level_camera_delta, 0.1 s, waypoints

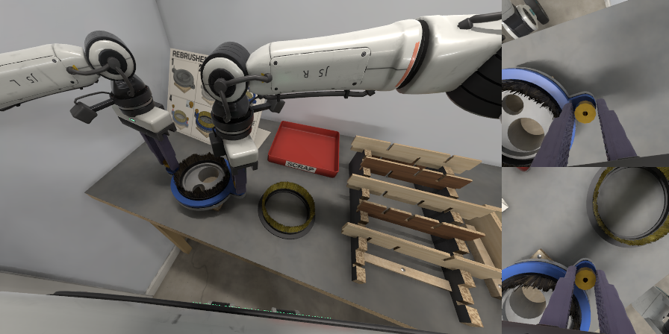R -30 347 246, 0 100 0, 32 0 -95, 26. L -233 348 321, 0 100 0, -87 0 49, 32. Base. Head 5 49. Camera 446, 0 76 66, 100 0 0

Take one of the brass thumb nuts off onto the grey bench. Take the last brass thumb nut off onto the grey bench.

R500500501500503500477 L500500501500503500468 B500500500 E500500
